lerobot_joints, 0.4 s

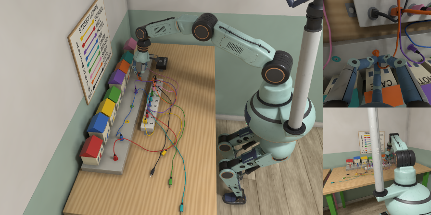R joints 19 55 49 17 63 -81, 646 -178 833, 14 16 -98, 56 80 21, 0, tips 0 -7 144, 7 5 144, -7 5 145. Torso joints 211. Base. Camera 331 1077 1790, 11 -71 -69, -99 -13 -2
{"j1.pos": 19.0, "j2.pos": 54.7, "j3.pos": 49.4, "j4.pos": 16.6, "j5.pos": 62.7, "j6.pos": -80.9, "grip.pos": 0, "thumb_x.pos": 0.0, "thumb_y.pos": -6.7, "thumb_z.pos": 144.1, "index_x.pos": 7.3, "index_y.pos": 5.1, "index_z.pos": 144.1, "middle_x.pos": -7.4, "middle_y.pos": 4.6, "middle_z.pos": 144.8, "t1.pos": 210.8, "forward.pos": 0.0, "left.pos": 0.0, "turn_left.pos": 0.0}

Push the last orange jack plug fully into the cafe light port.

{"j1.pos": 18.9, "j2.pos": 56.4, "j3.pos": 48.1, "j4.pos": 16.4, "j5.pos": 63.0, "j6.pos": -80.7, "grip.pos": 9, "thumb_x.pos": 0.0, "thumb_y.pos": 9.0, "thumb_z.pos": 134.5, "index_x.pos": -14.7, "index_y.pos": -8.1, "index_z.pos": 128.1, "middle_x.pos": 16.1, "middle_y.pos": -9.5, "middle_z.pos": 127.3, "t1.pos": 210.4, "forward.pos": -0.1, "left.pos": 0.0, "turn_left.pos": 0.0}
